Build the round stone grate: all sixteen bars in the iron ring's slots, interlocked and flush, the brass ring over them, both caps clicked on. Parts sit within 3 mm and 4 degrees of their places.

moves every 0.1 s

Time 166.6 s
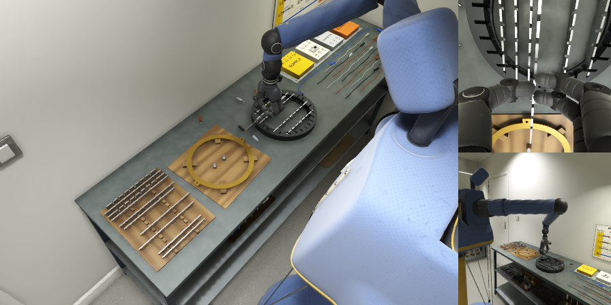C552 R543789533501600502574501432000t500489658i515509659m485509660e636655545

R543501534e548504494
R540503533
R536507530
R525512520501499499500
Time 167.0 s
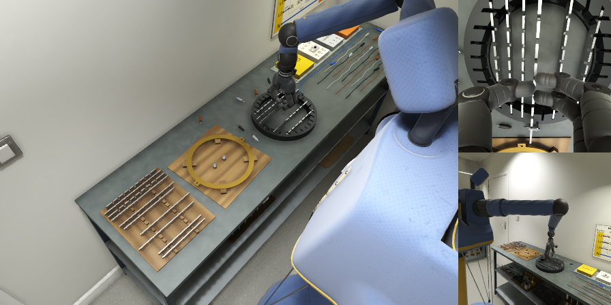C552 R559792547501600502574500432000t500489658i515509659m485509660e654657542

R512513510
R503508502e502510500
Re502506500
hold
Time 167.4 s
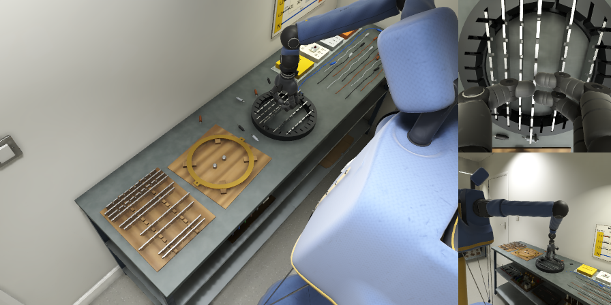C552 R561795549502600502574500433000t500489658i515509659m485509660e656661541

hold
R500500498
R500500499501501500500
R500501499
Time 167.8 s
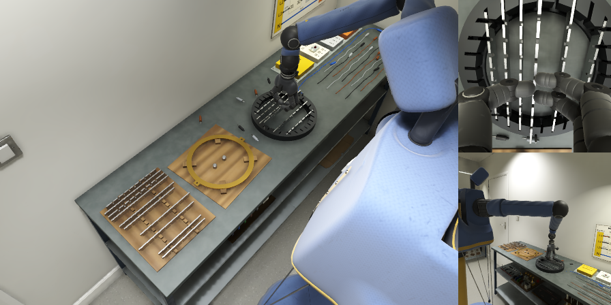C552 R561796549502600503574501432000t500489658i515509659m485509660e656660542

R500502498
R499502498
R499501498500500501500
R500501498499500502500
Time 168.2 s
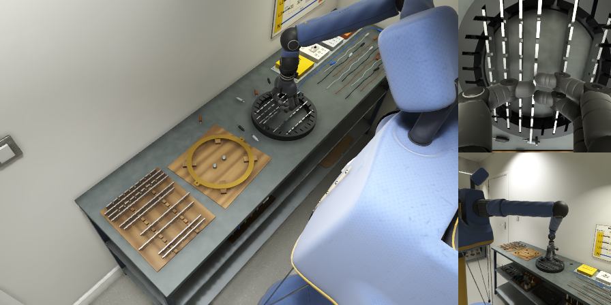C552 R561798548501600503574501432000t500489658i515509659m485509660e656661542

R501501499498500502500
hold
R500499499
hold
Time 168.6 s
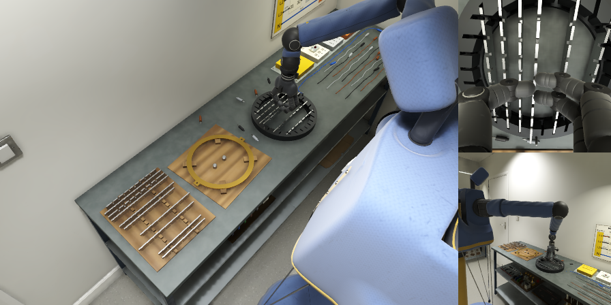C552 R561799548500600501574501432000t500489658i515509659m485509660e657662541

hold
R500503499
R501507499500499500500
R501509499
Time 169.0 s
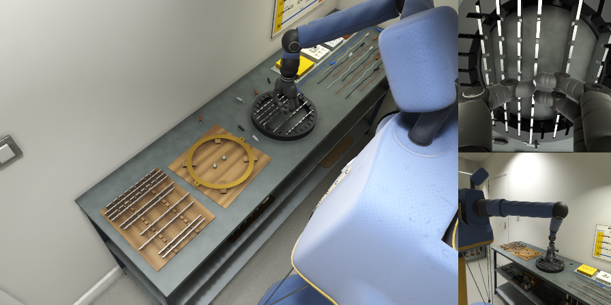C552 R561801549500600501574501433000t500489658i515509659m485509660e656663541

R500508498
R500505498
R500501498
R500499499
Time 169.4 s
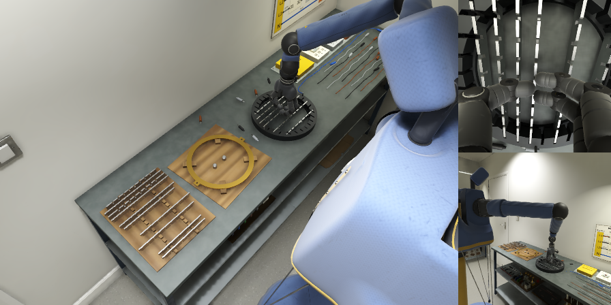C552 R561804548500600501574501433000t500489658i515509659m485509660e656664542

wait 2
Rt500505497i500496498m500496498
Rt500502499i500499499m500499499
Rt500499500i500501500m500501500
Rt500498500i500502500m500502500
hold
Rt500498500m500502500
